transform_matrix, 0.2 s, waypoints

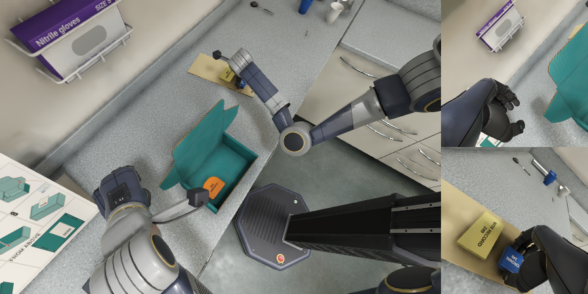R 509 -381 23, 0 0 -100, -8 -100 0, 39, tips 15 19 124, 21 73 125, 4 73 126, -13 70 122, -27 69 109. L 560 211 254, 15 -9 -98, -85 49 -17, 27, tips 15 -26 124, 21 -68 125, 4 -68 125, -13 -69 122, -27 -71 109. Base. Camera 387 232 694, 11 -39 -91, -91 -40 6
right matrix: 0.997 -0.078 -0.001 0.509 -0.078 -0.997 -0.002 -0.381 -0.001 0.003 -1.000 0.023; gripper: 0.039; thumb: 0.015 0.019 0.124; index: 0.021 0.073 0.125; middle: 0.004 0.073 0.126; ring: -0.013 0.070 0.122; little: -0.027 0.069 0.109
left matrix: -0.499 -0.853 0.150 0.560 -0.866 0.492 -0.086 0.211 0.000 -0.173 -0.985 0.254; gripper: 0.027; thumb: 0.015 -0.026 0.124; index: 0.021 -0.068 0.125; middle: 0.004 -0.068 0.125; ring: -0.013 -0.069 0.122; little: -0.027 -0.071 0.109
base: 0.000 0.000 0.000

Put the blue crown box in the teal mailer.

right matrix: 0.997 -0.078 0.000 0.509 -0.078 -0.997 -0.002 -0.381 0.000 0.002 -1.000 0.050; gripper: 0.025; thumb: 0.015 0.034 0.121; index: 0.020 0.064 0.124; middle: 0.004 0.068 0.124; ring: -0.013 0.069 0.121; little: -0.027 0.068 0.109
left matrix: -0.499 -0.853 0.150 0.560 -0.866 0.492 -0.086 0.212 0.000 -0.173 -0.985 0.253; index: 0.021 -0.067 0.125
